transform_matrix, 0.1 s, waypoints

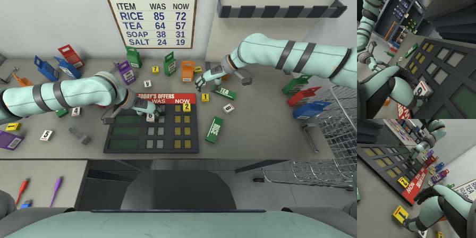R 499 -118 63, 0 0 -100, 6 100 0, 47, tips 13 9 104, 18 69 105, 3 70 105. L 389 106 40, 13 0 -99, 0 100 0, 24, tips 13 -18 104, 17 -55 105, 3 -55 105. Base. Head 0 54. Camera 141 0 505, 45 0 -89, 0 -100 0
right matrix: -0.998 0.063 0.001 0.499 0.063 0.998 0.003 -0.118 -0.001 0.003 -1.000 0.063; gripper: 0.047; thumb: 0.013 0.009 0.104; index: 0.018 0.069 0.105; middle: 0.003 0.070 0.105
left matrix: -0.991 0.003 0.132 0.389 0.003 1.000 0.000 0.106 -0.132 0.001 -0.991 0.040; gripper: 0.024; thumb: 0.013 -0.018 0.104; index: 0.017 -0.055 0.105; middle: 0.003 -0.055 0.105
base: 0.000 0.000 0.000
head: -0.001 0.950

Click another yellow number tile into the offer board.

right matrix: -0.998 0.063 0.000 0.499 0.063 0.998 0.002 -0.119 0.000 0.002 -1.000 0.015; gripper: 0.027; thumb: 0.013 0.019 0.104; index: 0.018 0.057 0.105; middle: 0.004 0.058 0.105
left matrix: -0.990 0.025 0.139 0.389 0.025 1.000 -0.003 0.104 -0.139 0.001 -0.990 0.026; gripper: 0.010; thumb: 0.015 -0.040 0.098; index: 0.017 -0.042 0.100; middle: 0.004 -0.048 0.102
head: 0.003 0.949
